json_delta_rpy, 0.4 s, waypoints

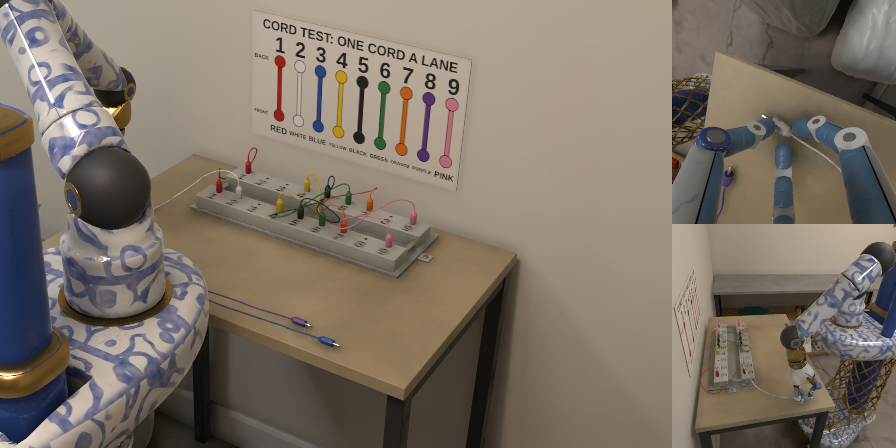R 370 305 23, -25 5 -97, 94 -20 -26, 20, tips 0 -18 147, 16 9 146, -16 9 146. Base. Camera -867 -802 940, 78 39 -49, 47 -88 5

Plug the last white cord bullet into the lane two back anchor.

{"arm": {"position": {"x": -4.5, "y": 0.8, "z": -6.3}, "rotation": {"roll": 0.7, "pitch": 2.0, "yaw": 0.1}, "thumb": {"thumb_x": 0.0, "thumb_y": -1.3, "thumb_z": 0.0}, "index": {"index_x": -0.1, "index_y": -0.1, "index_z": 0.0}, "middle": {"middle_x": -1.3, "middle_y": 1.1, "middle_z": 0.2}}, "base": {"forward": 0.0, "left": 0.2, "turn_left": 0.0}}
